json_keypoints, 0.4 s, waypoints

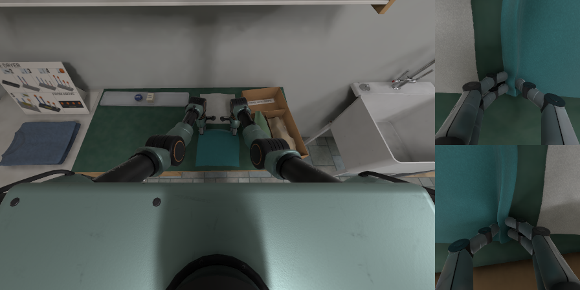R 563 -97 17, 0 0 -100, 100 0 0, 11, tips 0 -23 145, 12 4 147, -12 8 147. L 568 92 18, 1 0 -100, -100 0 -1, 11, tips 0 22 145, 12 -8 148, -12 -5 147. Base. Head 0 66. Camera 114 0 799, 41 0 -91, 0 -100 0
{"right": {"points": [562.8, -97.7, 136.9, 547.6, -97.2, 16.8, 579.1, -97.3, 16.9], "thumb": [0.0, -22.7, 144.9], "index": [11.5, 4.1, 146.6], "middle": [-11.5, 7.6, 146.8]}, "left": {"points": [567.0, 92.3, 137.7, 552.3, 92.2, 17.5, 583.7, 92.1, 17.8], "thumb": [0.0, 21.7, 145.4], "index": [11.5, -8.0, 147.5], "middle": [-11.5, -5.4, 146.7]}, "base": [0.0, 0.0, 0.000], "head": [0.000, 1.149]}

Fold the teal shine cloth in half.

{"right": {"points": [561.0, -97.8, 134.7, 548.4, -97.3, 14.7, 573.3, -97.3, 14.7], "thumb": [0.0, -18.2, 143.5], "index": [11.5, -2.6, 144.5], "middle": [-11.5, 0.5, 144.9]}, "left": {"points": [563.7, 91.9, 133.8, 553.4, 92.0, 13.8, 573.4, 91.9, 13.7], "thumb": [0.0, 7.5, 140.2], "index": [11.5, 5.2, 141.7], "middle": [-11.5, 5.9, 141.6]}, "base": [-0.2, 0.1, 0.000]}
